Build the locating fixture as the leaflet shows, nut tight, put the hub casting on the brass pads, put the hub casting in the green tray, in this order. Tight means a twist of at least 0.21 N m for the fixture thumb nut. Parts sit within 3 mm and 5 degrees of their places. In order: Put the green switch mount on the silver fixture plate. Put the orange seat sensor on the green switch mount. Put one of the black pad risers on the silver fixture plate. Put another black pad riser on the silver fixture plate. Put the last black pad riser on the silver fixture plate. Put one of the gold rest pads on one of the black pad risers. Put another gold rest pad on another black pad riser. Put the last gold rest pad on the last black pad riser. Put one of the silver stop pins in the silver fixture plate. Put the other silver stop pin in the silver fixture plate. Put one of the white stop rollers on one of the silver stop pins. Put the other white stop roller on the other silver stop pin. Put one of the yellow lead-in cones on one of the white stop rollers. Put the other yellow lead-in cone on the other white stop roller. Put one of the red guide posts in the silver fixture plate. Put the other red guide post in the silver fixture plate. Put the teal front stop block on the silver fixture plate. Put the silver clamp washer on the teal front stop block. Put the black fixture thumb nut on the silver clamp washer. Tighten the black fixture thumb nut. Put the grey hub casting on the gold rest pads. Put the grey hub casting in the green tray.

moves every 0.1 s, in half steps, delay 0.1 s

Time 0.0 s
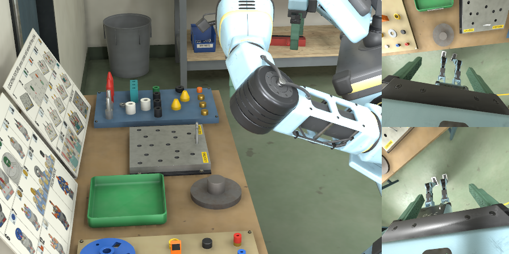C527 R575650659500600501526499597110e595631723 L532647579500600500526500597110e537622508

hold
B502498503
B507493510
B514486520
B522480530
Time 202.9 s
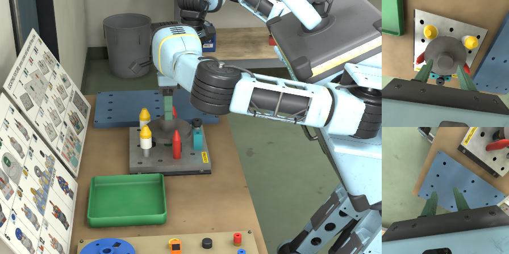C527 R505683690500600501434501425038e541636757 L489690630501600500492500600059e517638557

hold
hold
L498500499
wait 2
L498516499
L497532501
L497540501
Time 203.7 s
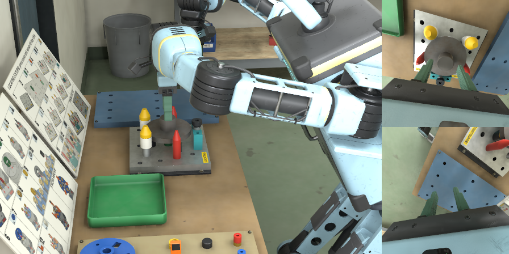C527 R506683690500600501434501425038e541636757 L489691629501600500492500600059e517638557

L498536499502500501500
L501526498
L500514500
L500506500
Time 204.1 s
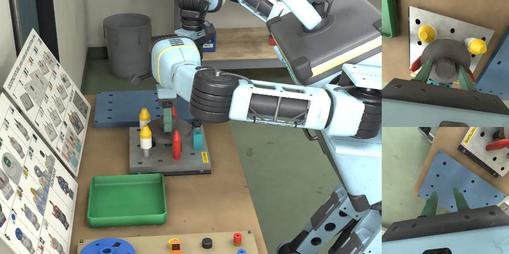C527 R505683690500600501434501425038e541636757 L489698629501600501492499600059e516643556

hold
L500500500
L500500500500500500460
L500500500500500500460
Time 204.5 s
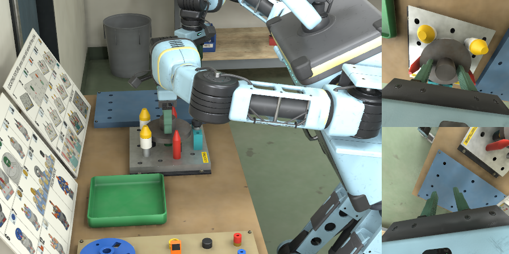C527 R505683690500600501434501425038e541636757 L489699629500600501492499600059e516643556

L500500500500500500460
L500500500500500500460
L500498500500500500490
L500496500500500500490
L502494501500500500490
L502488501
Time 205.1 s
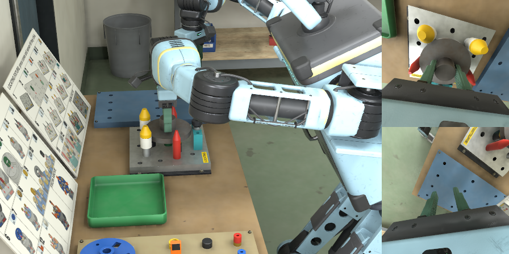C527 R505683690500600501434501425038e541636757 L489699629500600501492499600044e516643557

L504482501
L504468501
L502454501
L499448502
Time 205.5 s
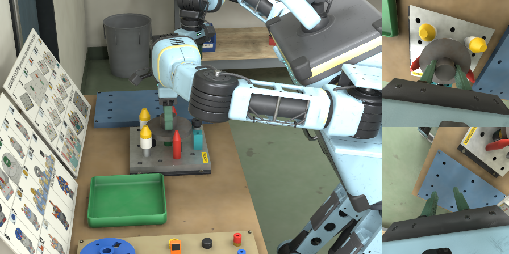C527 R505683690500600501434501425038e541636757 L489696629501600501492499600044e516642557

L500438500
L501434496
L497438486
L488458458e508482471
